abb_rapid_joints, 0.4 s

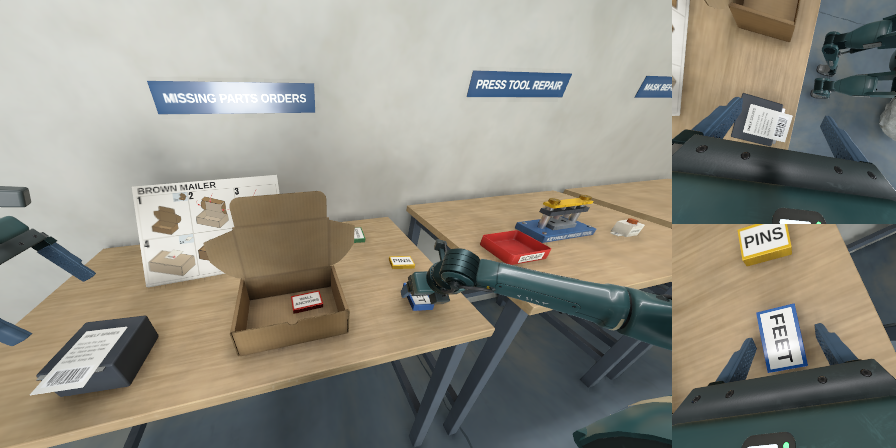R joints 54 70 -68 113 -132 65 59, 497 -354 27, 51 -9 -85, -18 -98 0, 83. L joints 93 68 -74 91 -65 99 -61, 448 331 230, -2 -41 -91, -100 1 2, 110. Torso joints 335. Base. Camera 118 -22 490, 85 -21 -48, -24 -97 0
T_ROB_R: MoveAbsJ [54.4,70.5,-68.4,112.7,-132.0,64.7,59.1], vmax, fine, tool0;
T_ROB_R: g_MoveTo 82.7;
T_ROB_L: MoveAbsJ [92.8,68.2,-73.8,90.9,-65.5,98.9,-61.5], vmax, fine, tool0;
T_ROB_L: g_MoveTo 110.0;
Set_torso [335.0];
Set_base [0.0,0.0,0.0];

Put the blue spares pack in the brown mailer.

T_ROB_R: MoveAbsJ [53.3,69.4,-68.9,110.9,-133.3,63.1,59.2], vmax, fine, tool0;
